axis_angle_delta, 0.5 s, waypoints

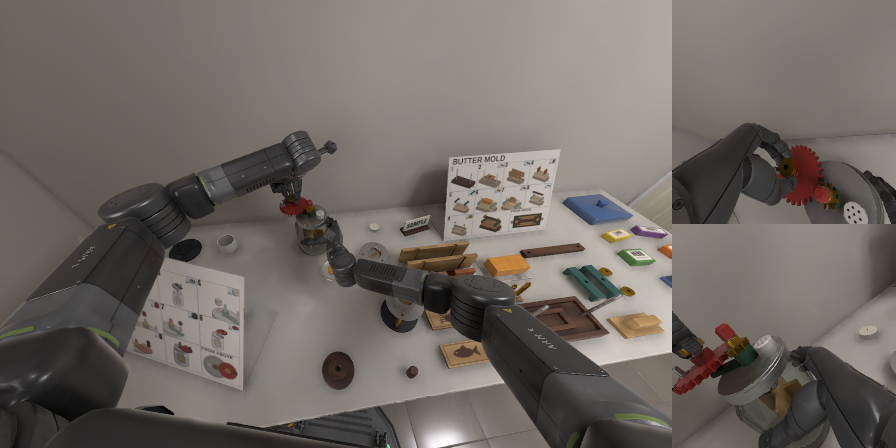R 576 148 83, 41 83 -38, 90 -44 0, 96, tips 15 -11 123, 21 113 119, 4 113 123, -13 110 120, -28 106 101. L 593 211 212, -1 0 -100, -67 -74 0, 19, tips 15 -29 124, 24 -64 125, 6 -63 125, -10 -41 59, -21 -40 53. Base. Head 7 46. Camera 73 12 652, 69 9 -72, 12 -99 0

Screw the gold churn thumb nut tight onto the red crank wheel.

right position: 0.1 0.0 0.0; rotation: 0.74 0.46 0.49 0.2; gripper: 9.4; thumb: -0.1 2.9 0.3; index: -0.1 -1.1 0.4; middle: 0.0 -1.2 0.2; ring: 0.1 -0.6 0.2; little: 0.0 0.0 0.0
left position: 0.0 0.0 0.0; rotation: -0.01 0.00 -1.00 59.0; gripper: 0.4; thumb: 0.3 -3.0 -1.2; index: -0.2 1.5 -0.5; middle: 0.0 1.4 -0.6; ring: 0.0 -0.1 -0.2; little: 0.0 -0.1 -0.2
base: 0.0 0.0 0.0
head: 0.0 -0.1
